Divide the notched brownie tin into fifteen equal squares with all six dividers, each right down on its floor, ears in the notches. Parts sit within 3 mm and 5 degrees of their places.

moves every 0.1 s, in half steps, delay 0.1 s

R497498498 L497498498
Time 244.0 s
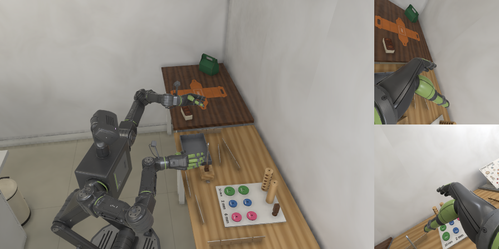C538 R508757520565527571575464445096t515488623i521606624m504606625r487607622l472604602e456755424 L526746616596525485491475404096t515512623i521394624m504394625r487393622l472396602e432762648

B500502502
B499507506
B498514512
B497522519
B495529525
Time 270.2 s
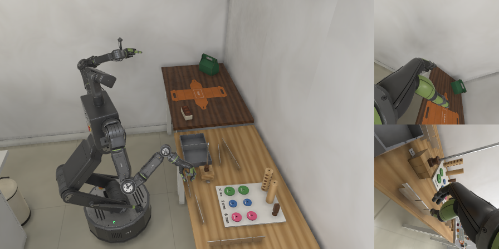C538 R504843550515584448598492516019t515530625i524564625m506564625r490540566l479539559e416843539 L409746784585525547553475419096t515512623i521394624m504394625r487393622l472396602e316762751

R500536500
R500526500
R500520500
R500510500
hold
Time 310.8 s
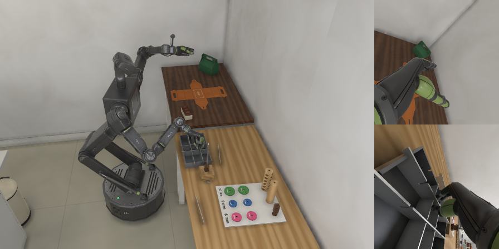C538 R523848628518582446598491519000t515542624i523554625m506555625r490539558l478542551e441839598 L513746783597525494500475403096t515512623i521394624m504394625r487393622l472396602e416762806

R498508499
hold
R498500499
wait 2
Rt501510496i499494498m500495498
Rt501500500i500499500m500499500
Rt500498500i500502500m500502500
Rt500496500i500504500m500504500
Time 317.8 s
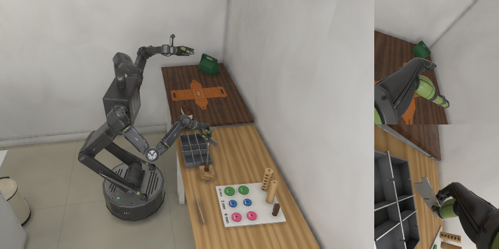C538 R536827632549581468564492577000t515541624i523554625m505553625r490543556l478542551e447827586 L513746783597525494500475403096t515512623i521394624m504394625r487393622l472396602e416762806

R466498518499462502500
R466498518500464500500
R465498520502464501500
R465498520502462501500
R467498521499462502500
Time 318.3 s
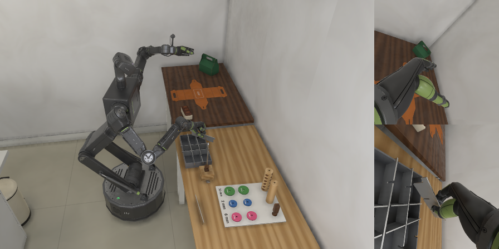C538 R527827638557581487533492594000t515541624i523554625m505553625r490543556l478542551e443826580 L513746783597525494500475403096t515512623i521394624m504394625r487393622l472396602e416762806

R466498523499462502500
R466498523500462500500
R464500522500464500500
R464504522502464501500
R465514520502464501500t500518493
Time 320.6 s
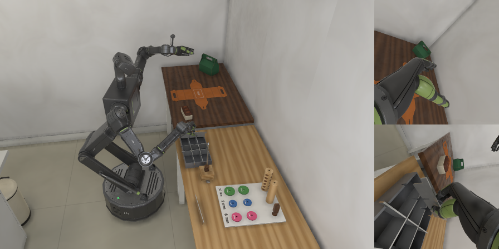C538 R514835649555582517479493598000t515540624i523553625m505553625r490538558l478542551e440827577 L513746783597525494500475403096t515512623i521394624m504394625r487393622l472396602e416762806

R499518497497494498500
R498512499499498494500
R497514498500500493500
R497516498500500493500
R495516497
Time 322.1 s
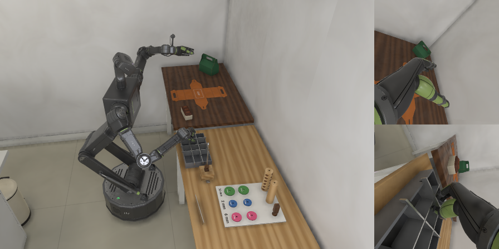C538 R514848648555582517476496597000t515540624i523553625m505553625r490538558l478542551e437831578 L513746783597525494500475403096t515512623i521394624m504394625r487393622l472396602e416762806

R498508499
R497506498
Rr500499501
hold
hold
Rt500510497i499495499m500495498
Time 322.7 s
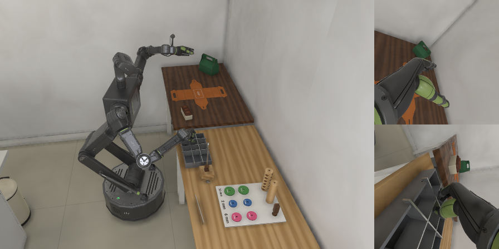C538 R514849648555582517476496597000t515540624i523553625m505553625r490538559l478542551e436831578 L512746783597525494500475403096t515512623i521394624m504394625r487393622l472396602e416762806

Rt500499500i500499500m500499500r500501500
Rt500498500i500502500m500502500
Rt500496500i500504500m500504500
Rt500495500i500507500m500507500r500500502l500499501
Ri501507500r500501504l501497503
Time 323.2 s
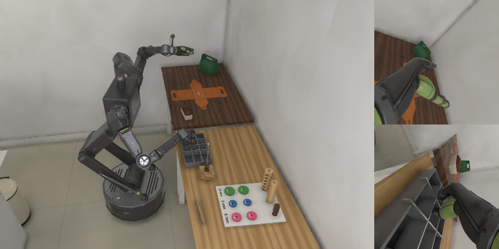C538 R514849648555582517476496597006t515536624i523556625m506557625r490538559l478542551e436831578 L513746783597525494500475403096t515512623i521394624m504394625r487393622l472396602e416762806

Ri501507500r500500503l500499504
Ri501506500m501501500r500501504l500499503
R494490501i502505500r500501503l500501504
R494472501i502504501r500501503l501499504
R491452496500502500500l501499504
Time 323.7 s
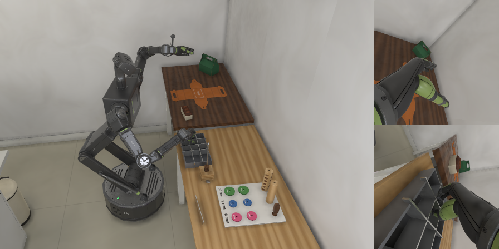C538 R514847649554582517476496597014t515533624i524564625m506560625r491539565l479540557e437831578 L513747783597525494500475403096t515512623i521394624m504394625r487393622l472396602e416762806

R486436486500506500500i500499501l500500502
R469438467501512498500i499497500l500500501
R444456443501520498500i499497500
R428476428500526500500
R423488422500528500500i500499500e404490435
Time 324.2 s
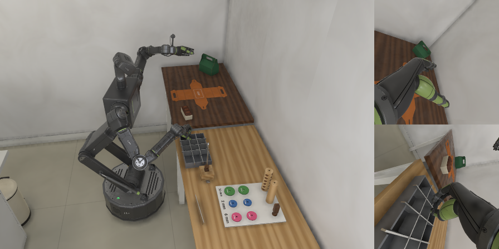C538 R503835637557582509490496599013t515533624i524561626m507560625r491540566l479539560e428826566 L513746783597525494500475403096t515512623i521394624m504394625r487393622l472396602e416762806

R429496416501528498500
R436498412500528500500
R449498408500530500500
R460500401500532500500e395438451
R471500396500532500500e402434463
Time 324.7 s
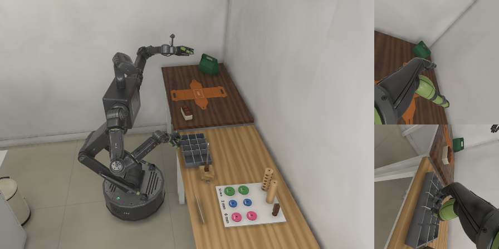C538 R488834615558581495515495599013t515533624i524561626m507560625r491540566l479539560e404819552 L512746783597525494500475403096t515512623i521394624m504394625r487393622l472396602e416762806

R480498397500532500500e415442476
R488498396500532500500e428472495
R495500393500534500500
R500502392500536500500
R506502391500536500500
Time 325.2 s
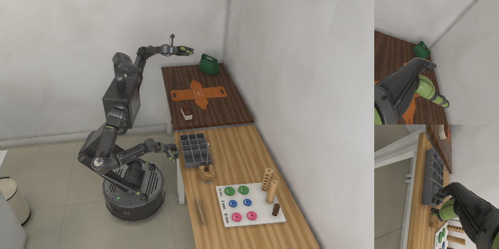C538 R484834582554581477548493588013t515533624i524561626m507560625r491540566l479539560e380810549 L512746783597524494500475403096t515512623i521394624m504394625r487393622l472396602e416762806

R511500390500536500500
R517500391500536500500
R524500393500534500500
R530500395498534499500
R537500397498534499500
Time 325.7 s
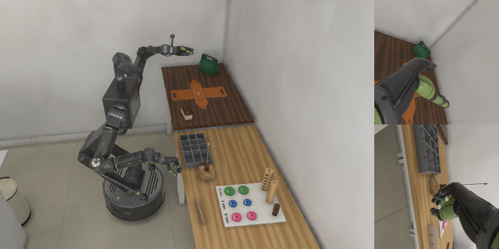C538 R489835553544582462573493568013t515533624i524561626m507560625r491540566l479539560e380811549 L512746783597525494500475403096t515512623i521394624m504394625r487393622l472396602e416762806

R544500399500534500500
R550500404500532500500
R555498404498530499500
R557498408498530499500
R558500414498528499500
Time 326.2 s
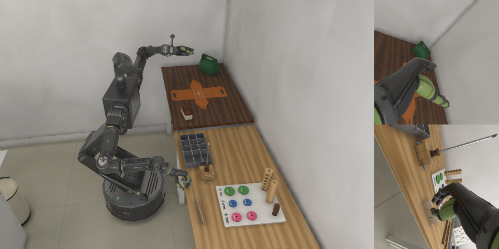C538 R503835526530582451590493543013t515533624i524561626m507560625r491540566l479539560e393804545 L512746783597525494500475403096t515512623i521394624m504394625r487393622l472396602e416762806

R561500420498526499500
R563500427501524498500
R560500436500522500500
R548500450498516499500
R534498467498510499500
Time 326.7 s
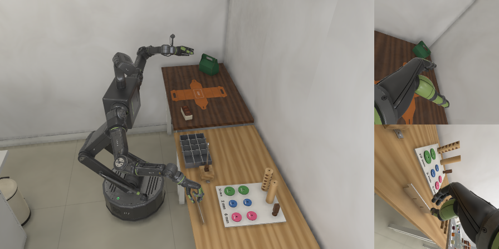C538 R518835507520582447597492524013t515533624i524561626m507560625r491540566l479539560e416809551 L513746783597525494500475403096t515512623i521394624m504394625r487393622l472396602e416762806

R516496487
hold
hold
R499498502
hold
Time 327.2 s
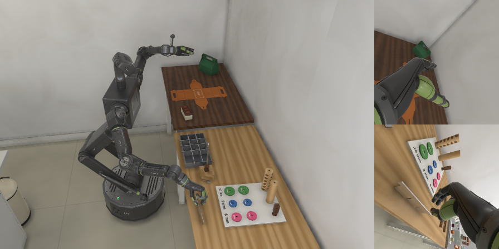C538 R520835505519582446597492522013t515533624i524561626m507560625r491540566l479539560e420809552 L512746783597525494500475403096t515512623i521394624m504394625r487393622l472396602e416762806

hold
R501498503
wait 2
R499496502
hold
R499498502t500497500i500503500m500504500
R499516502t500496500
R500536500t500497500
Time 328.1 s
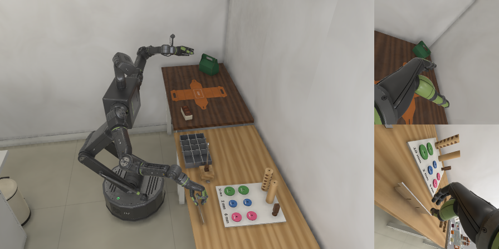C538 R520836505519582446597492522017t515531624i524563626m507563625r491540566l479539560e420810552 L512746783597525494500475403096t515512623i521394624m504394625r487393622l472396602e416762806

R500556500499500497500
R502566501
R502554501501500498500
R502532501
R499512502
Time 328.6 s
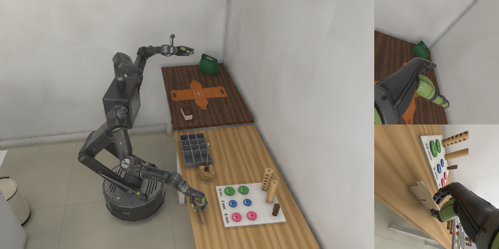C538 R521850505520582446597490522020t515529624i524564626m507564625r491540566l479539560e420815554 L512746783597525494500475403096t515512623i521394624m504394625r487393622l472396602e416762806

hold
hold
hold
Rt500504500i500496500m500496500
Rt500506500i500494500m500495500
Ri500494500m500495500
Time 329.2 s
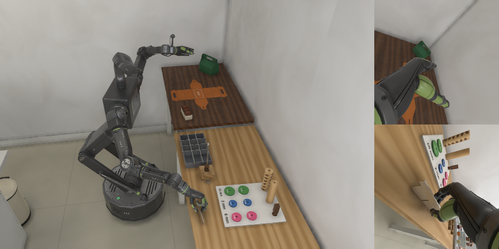C538 R521851505520582446597491522016t515531624i524562626m507562625r491540566l479539560e420815555 L512746783597525494500475403096t515512623i521394624m504394625r487393622l472396602e416762806

Rt500505500i500494500m500495500
Rt500504500i500494500m500495500
Rt500504500i500493500m500495500
Rt500505500m500495500
R499480502t500502500i499497499m500499500
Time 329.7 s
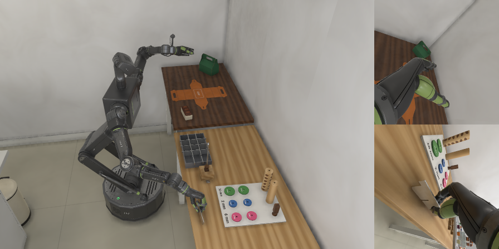C538 R521851505520582446597491522001t515538625i525553626m507554626r491540566l479539560e420815555 L512746783597525494500475403096t515512623i521394624m504394625r487393622l472396602e416762806

R499456502t501510496i498494497m499496497r499501499l500500499
R496426502500498500500t502518492i497492496m499493495r500500497l500500497
R490406508500492500500t503523490i498493497m499490495r500500497
R468414527500482500500m499492496r500500497l501501497
R442438550500474500500t504524491i499493497m499491496r500500497
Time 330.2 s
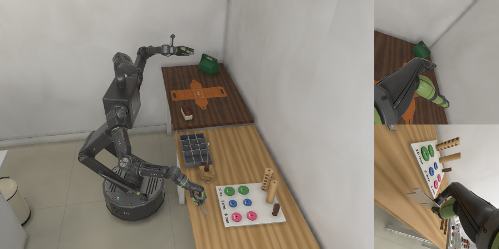C538 R518833508523582447595491528000t514538624i523549625m506553625r490540562l479540556e415809550 L513746783597525494500475403096t515512623i521394624m504394625r487393622l472396602e416762806

R432464558500472500500r500500497l501501498
R435484558500472500500t505523491r500500497l500500498
R442494558502474501500
R445498567502472501500m500490495r500501497l500500498e433500499
R444500573502468501500e445536514
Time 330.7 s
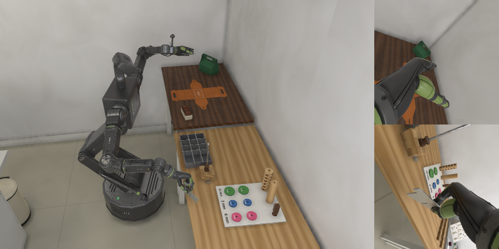C538 R502828524536581454585491551000t514538625i524548625m506553625r490540558l479540553e392802545 L512746783597525494500475403096t515512623i521394624m504394625r487393622l472396602e416762806

R443502578501466503500
R449498586499464502500r499501499l500501499
R459500593500462500500
R470500595502462501500
R480500598502462501500i497494497r500502499l500501499
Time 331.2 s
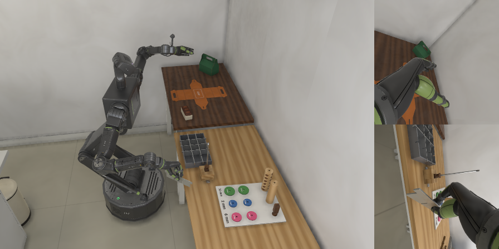C538 R490828548549581468563492577000t514538625i524548625m507553625r490541557l478541552e382812549 L512746783597525494500475403096t515512623i521394624m504394625r487393622l472396602e416762806

R489502599502460501500
R499502598502460501500
R508500597500462500500
R516500598500462500500
R528500595502462501500
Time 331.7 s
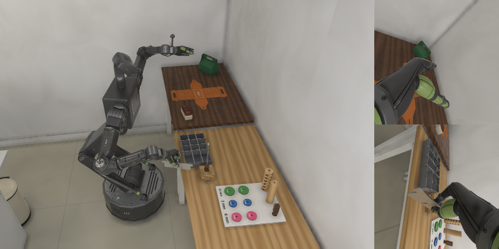C538 R489828573557581485535492593000t514538625i523549625m507553625r490543556l478542551e385811549 L512746783597525494500475403096t515512623i521394624m504394625r487393622l472396602e416762806

R538500583502466501500
R547500570500470500500e584524511
R554500563500470500500e598546527
R570500561502468501500
R583500560500468500500
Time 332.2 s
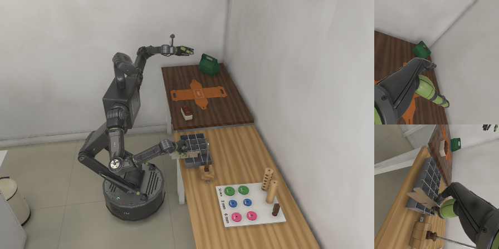C538 R504828596557582505501493600000t514538625i523549625m507553625r490543556l478542551e411815552 L512746783597525494500475403096t515512623i521394624m504394625r487393622l472396602e416762806

R585504557500470500500
R575512550500474500500
R548524532501480498500t505524490i499494497
R523532516501488498500
R506522502
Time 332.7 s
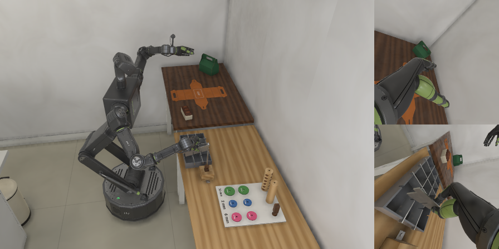C538 R520833608555582518479493598000t514538625i524549625m507553625r490543556l478542551e433819564 L513747783597525494500475403096t515512623i521394624m504394625r487393622l472396602e416762806

R498508499
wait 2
R498496499
Rt505524490i498495498m498490495
hold
R498496496
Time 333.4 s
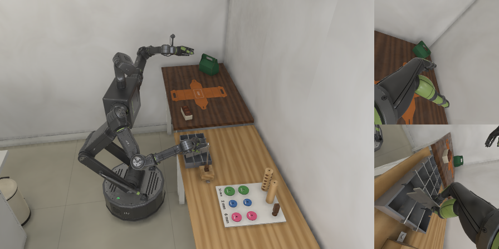C538 R520835608555582518479493598000t514538625i524549625m507553625r490543556l478542551e433820564 L513746783597525494500475403096t515512623i521394624m504394625r487393622l472396602e416762806

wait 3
Rm499491495r500498501
hold
Rr500498501
Ri499495498r500498501
Rr500498501
Rr500498501
hold
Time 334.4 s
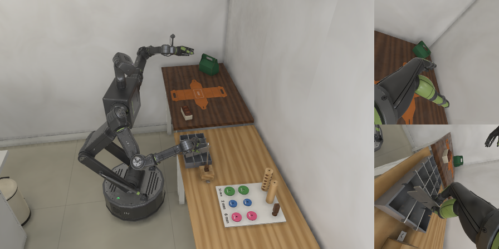C538 R520834608555582518479493598000t515538625i524549625m506553625r490538558l478542551e433820564 L513746783597525494500475403096t515512623i521394624m504394625r487393622l472396602e416762806

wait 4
R497498501
hold
hold
hold
R498502499501506503500
R499504502502514504500
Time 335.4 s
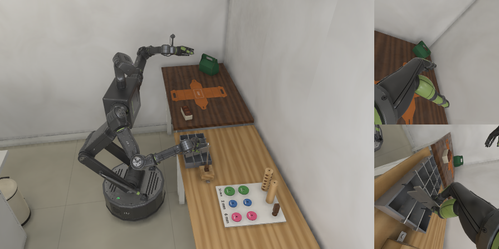C538 R520835608555582517481492598000t515538625i524549625m506553625r490538558l478542551e432820564 L513746783597525494500475403096t515512623i521394624m504394625r487393622l472396602e416762806

R498504503502520504500
R499504502504520505500
R499504502505518503500
R499502502503514502500
hold
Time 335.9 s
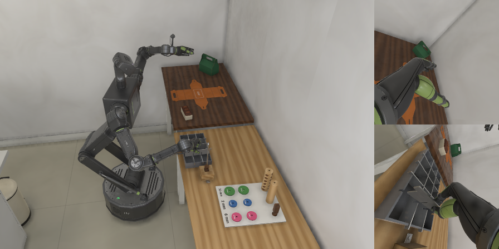C538 R520837609554584510498489599000t515538625i524549625m506553625r490538558l478542551e429822563 L512746783597525494500475403096t515512623i521394624m504394625r487393622l472396602e416762806

hold
hold
R498500499
R498502496
R497504498499500497500
R498506499499500494500
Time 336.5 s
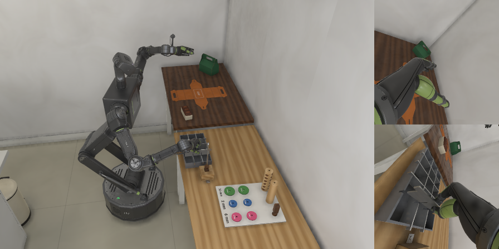C538 R520837608554583510498489599000t515538625i524549625m506553625r490538558l478542551e429822563 L513746783597525494500475403096t515512623i521394624m504394625r487393622l472396602e416762806

R498512499500500493500
R497516498502500494500
R496516499501500496500
R496512499
R496508499
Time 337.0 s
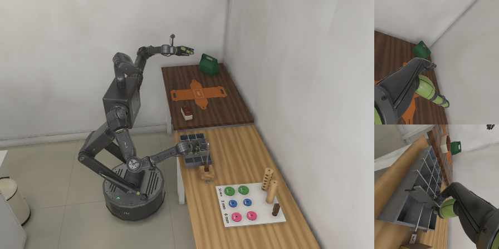C538 R520841608558581510498489599000t515538625i524549625m506553625r490538558l478542551e426824563 L512746783597525494500475403096t515512623i521394624m504394625r487393622l472396602e416762806

R497506498502500501500
R498510499499500504500
R500516500500500507500
R502518501500500507500
R502518501499500504500
